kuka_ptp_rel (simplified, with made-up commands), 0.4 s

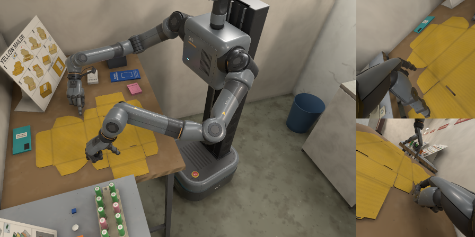R joints 30 44 -15 81 87 -67 -50, 645 -257 803, 11 22 -97, 49 84 24, 0, tips 35 77 94, 29 107 123, 6 40 64, -13 38 59. L joints 52 35 -40 84 49 -77 22, 684 122 863, -15 5 -99, -92 37 16, 71, tips 17 13 122, 29 -105 123, 6 -44 75, -13 -40 66. Torso joints 577. Base. Camera 825 778 1743, -42 -55 -72, -82 57 5

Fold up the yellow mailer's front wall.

R: PTP_REL {A1 0.28, A2 -1.37, A3 -0.56, A4 -2.99, A5 0.12, A6 0.66, A7 -2.56}
R: SET_index({index_x 0.1, index_y 0.1, index_z -0.9})
L: PTP_REL {A1 -0.58, A2 -3.19, A3 -2.55, A4 -6.22, A5 -2.57, A6 3.54, A7 0.91}
L: GRIP(70.6)
